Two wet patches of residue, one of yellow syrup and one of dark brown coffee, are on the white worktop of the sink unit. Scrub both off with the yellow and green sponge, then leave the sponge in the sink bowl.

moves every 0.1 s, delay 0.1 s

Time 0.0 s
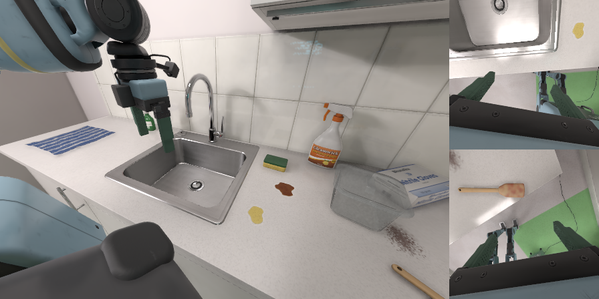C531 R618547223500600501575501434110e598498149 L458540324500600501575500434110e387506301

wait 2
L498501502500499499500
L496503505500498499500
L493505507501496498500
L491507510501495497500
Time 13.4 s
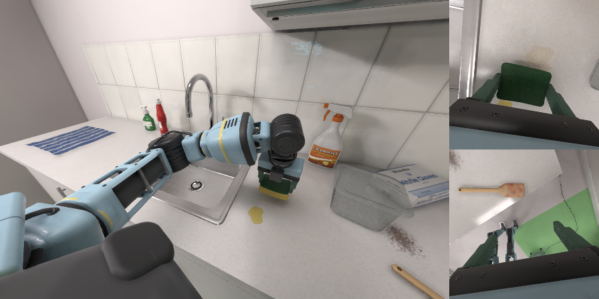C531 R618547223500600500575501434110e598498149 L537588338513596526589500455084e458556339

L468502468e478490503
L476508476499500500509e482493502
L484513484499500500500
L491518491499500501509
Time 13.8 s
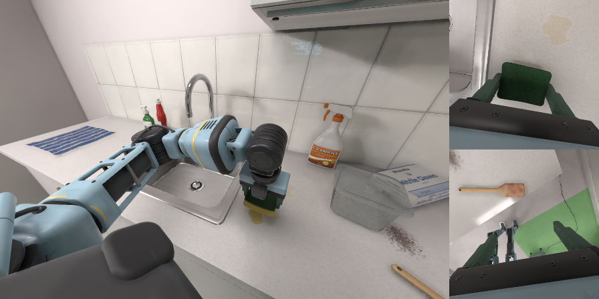C531 R618547223500600501575501434110e598498149 L524590325513596525589500455083e448553341

L496519496
L498517498
L499513499
L500507500
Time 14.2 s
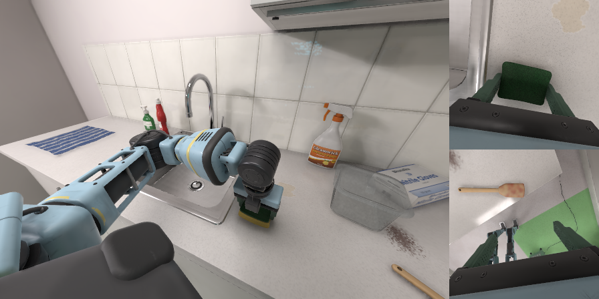C531 R617547223500600501575501434110e598498149 L522598323512596525589500455083e446557340

hold
hold
hold
L500502500
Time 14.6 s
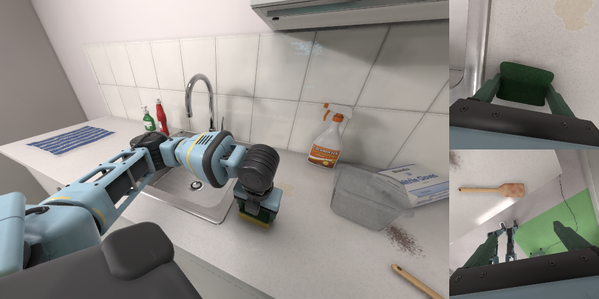C531 R618547223500600501575501434110e598498149 L522599323512596525589500455083e446558340

hold
hold
L500503499
L499504498
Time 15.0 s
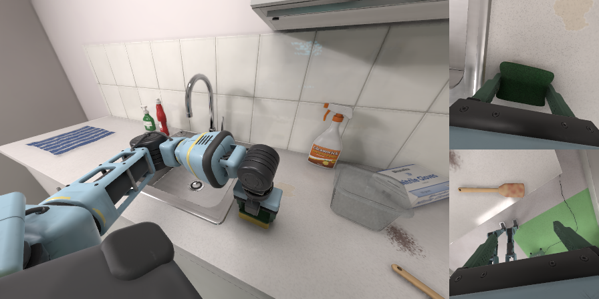C531 R618547223500600501575501434110e598498149 L522599323512596525589500455083e446558340

L498504499
L497503500499500500500
L499503502
L501503505
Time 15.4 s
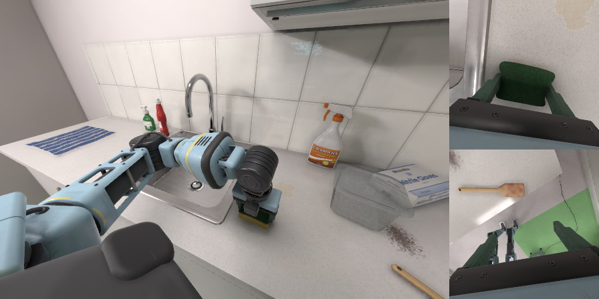C531 R618547223500600501575501434110e598498149 L521599322513596525589500455083e445558340

L503502505
L504502503
L504502500
L503502497
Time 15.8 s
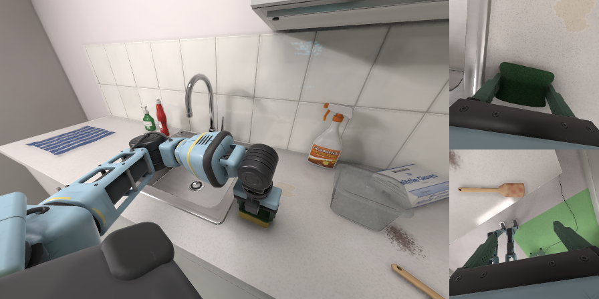C531 R618547223500600501575501434110e598498149 L522600324512596524589500455083e445558340

L501502495
L499502494
L497502494
L496502496
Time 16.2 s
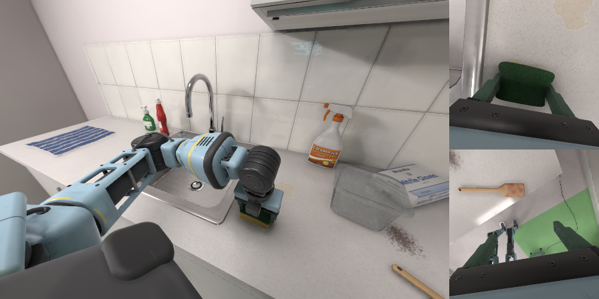C531 R618547223500600501575500434110e598498149 L522600322512596525590500455083e446558340

L496502500
L497502504
L499502506
L501502508
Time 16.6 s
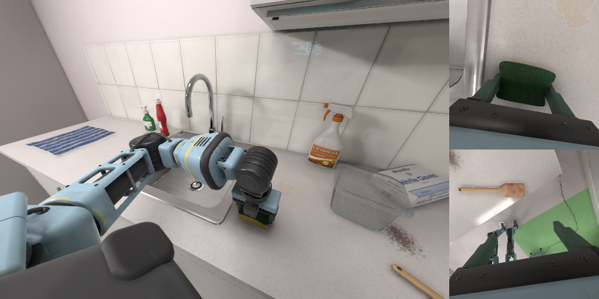C531 R617547223500600501575501434110e598498149 L521600322513596524589499455083e445558340

L505502508
L508502507
L509502501
L507502494e508498500
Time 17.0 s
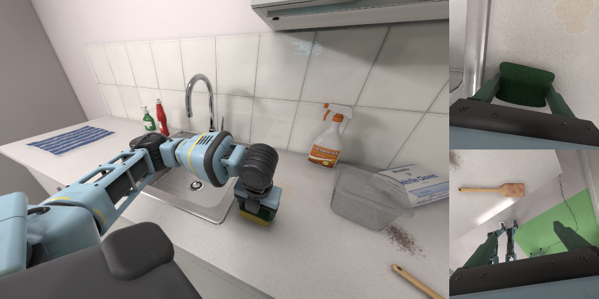C531 R618547223500600501575501434110e598498149 L523600325512596524589500455083e446558340

L502501487
L496501482
L488502483
L483502489
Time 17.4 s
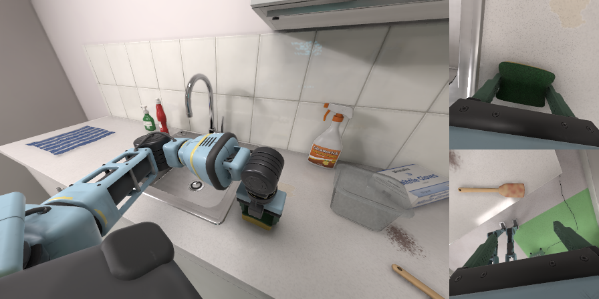C531 R617547223500600501575501434110e598498149 L523600320513596525590500455083e448558340

L485502502
L491502515
L500502523
L509502525
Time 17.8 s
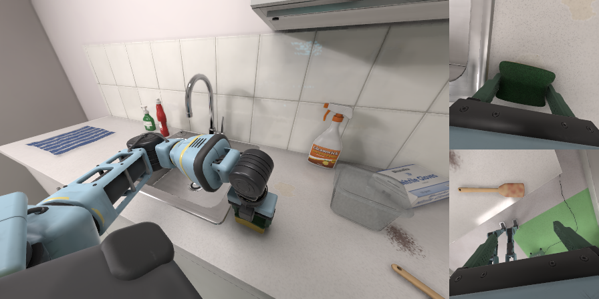C531 R618547223500600501575501434110e598498149 L518600320513596524589499455083e443558340

L517502519
L520502510
L516501496e515498500
L510501485e515498499
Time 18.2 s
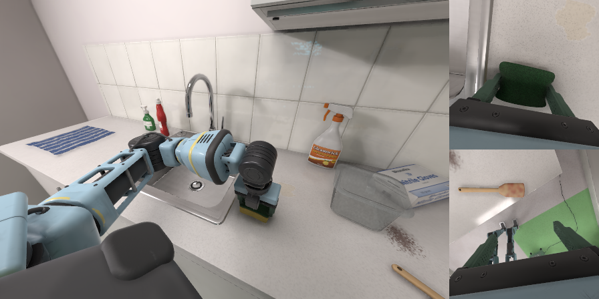C531 R617547223500600501575500434110e598498149 L523600328512596524590500456083e445558340

L500501477e509500499
L490502475
L483502481
L481502491
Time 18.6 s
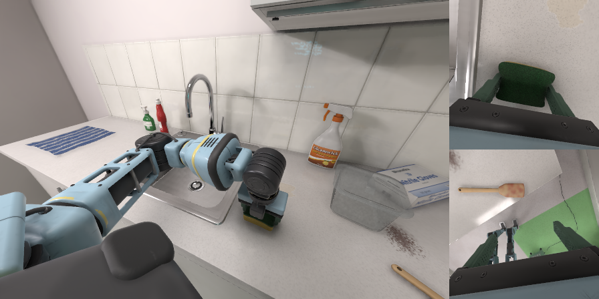C531 R618547223500600501575501434110e598498149 L524600320513596525589500455083e449558340

L484502504
L490502515
L501502519
L510501519
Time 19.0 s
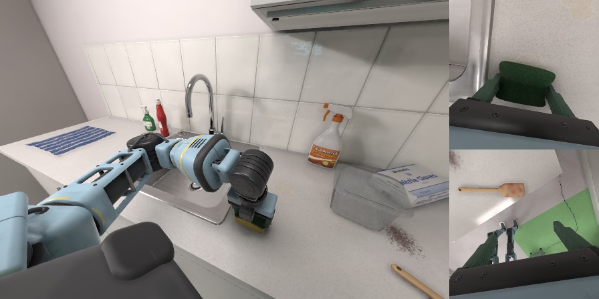C531 R618547223500600501575501434110e598498149 L518600319513596524589499455083e442558340

L510501512
L505502505
hold
hold
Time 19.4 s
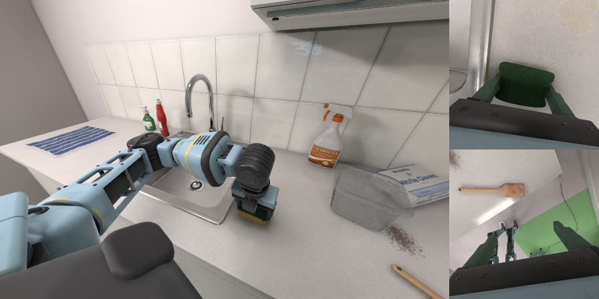C531 R618547223500600501575501434110e598498149 L520600325512596524589500455083e443558340

L500495502
L498486504
L495474510
L490466516e488481501
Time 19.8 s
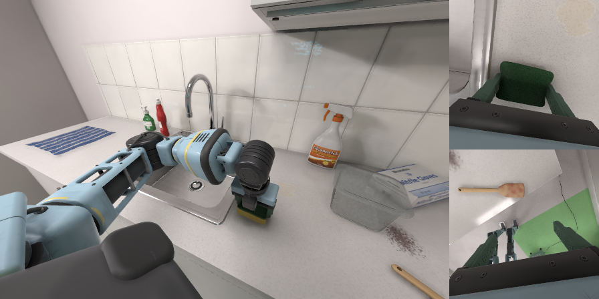C531 R618547223500600501575501434110e598498149 L520597326512596524589500455083e443557340

L482471527e475483500
L474481537
L470492544
L469499545501499500500
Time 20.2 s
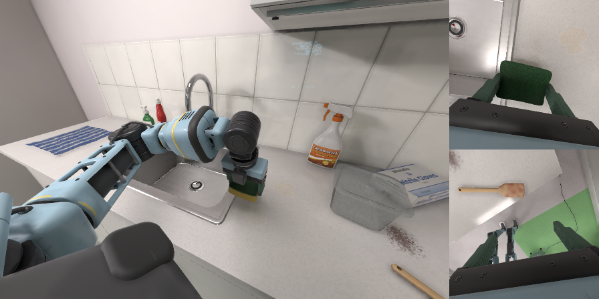C531 R617547223500600501575501434110e598498149 L512585337513596524589499455083e433551340

L470501545
L470501545
L470502545
L470501545e477497492
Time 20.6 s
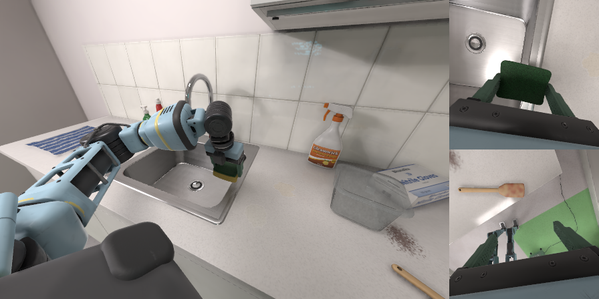C531 R617547223500600501575501434110e598498149 L500585354513596525590500456083e417552337

L471501542e482496493
L474501538
L482501527
L489500517
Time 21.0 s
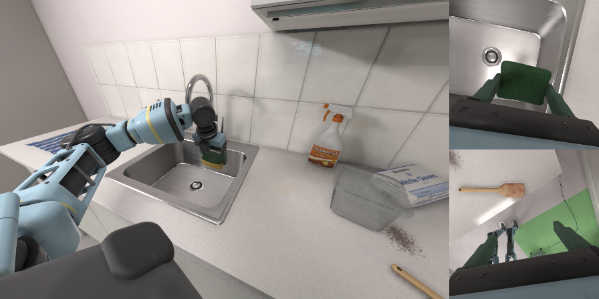C531 R618547223500600501575501434110e598498149 L486586374513596525590499456083e409551334

L495500507
hold
hold
hold
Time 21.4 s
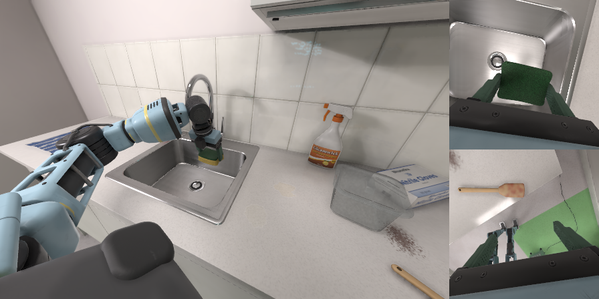C531 R618547223500600501575501434110e598498149 L482586379513596525590500456083e408551333

L499507501
L498516503
L496530505500500501500
L496542506
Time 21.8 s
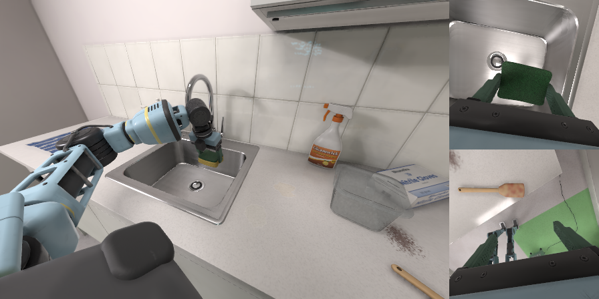C531 R618547223500600501575501434110e598498149 L482589380512596525590500456083e408552333

L496550505500501500500
L497554503
L499556501e500511499
L500556500e502510500
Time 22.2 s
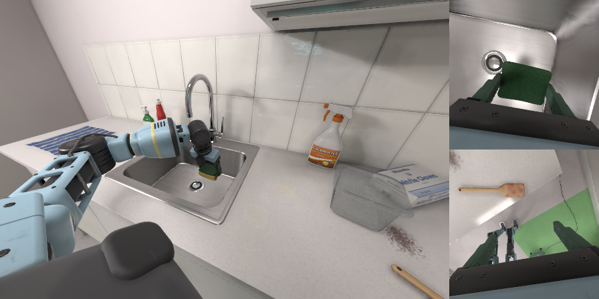C531 R618547223500600501575501434110e598498149 L480610382512596525589501455083e406558332

L500550500
L499544499
L499533499
L500522499
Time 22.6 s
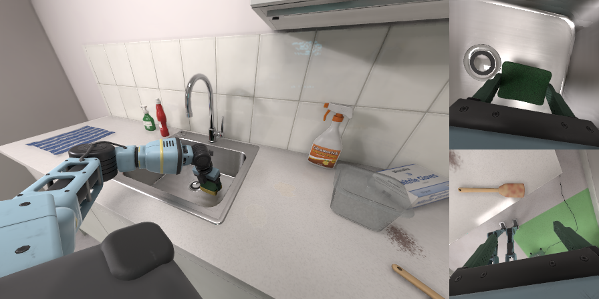C531 R617547223500600501575501434110e598498149 L480630382512596525589501455083e408563332

L500516500
L500512500
L500507500
hold
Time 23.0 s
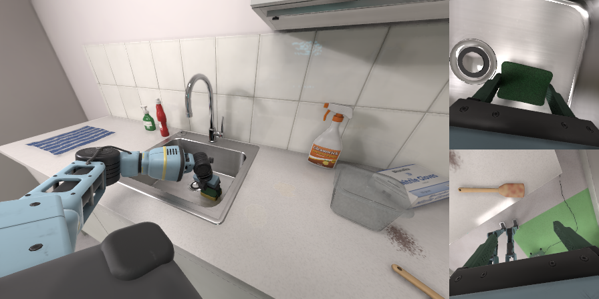C531 R617547223500600501575501434110e598498149 L480640382512596525589501455083e409566332

hold
hold
L500500500499500500527
hold
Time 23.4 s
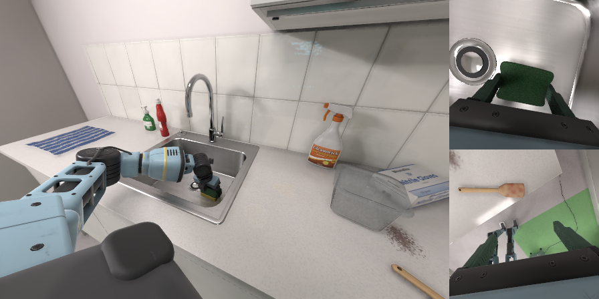C531 R618547223500600501575501434110e598498149 L480641382512596525589501455083e410566332

hold
hold
hold
hold
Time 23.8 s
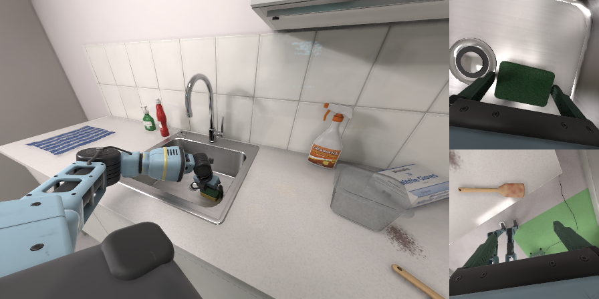C531 R617547223500600501575501434110e598498149 L480641382512596524589500455110e410566332

L500497500
L500491500
L500480500
L500467500
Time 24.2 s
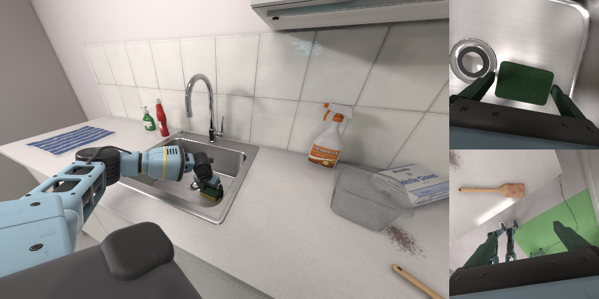C531 R617547223500600501575500434110e598498149 L480639382512596524589500455110e409565332

L500457499
L501451497
L502448496
L503448495e498484501
